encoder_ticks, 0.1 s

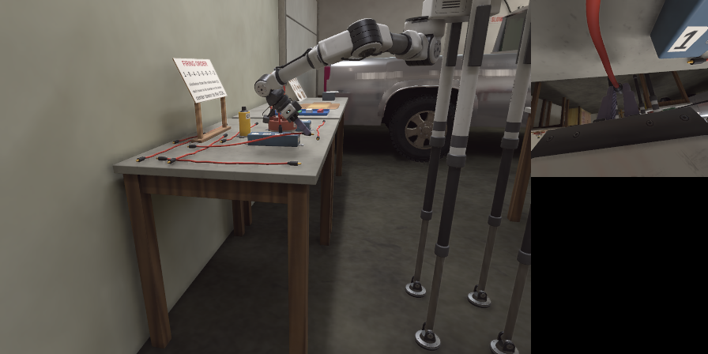R joints -60 97 114 83 -123 -102 -33, 634 177 874, -64 -17 -75, 27 -96 -1, 14. Torso joints 666. Base. Camera 450 1411 1102, 26 -92 -31, -96 -26 -3
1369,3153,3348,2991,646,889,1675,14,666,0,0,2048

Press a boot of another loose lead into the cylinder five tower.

1285,3242,3288,3185,624,1022,1530,0,664,0,0,2048
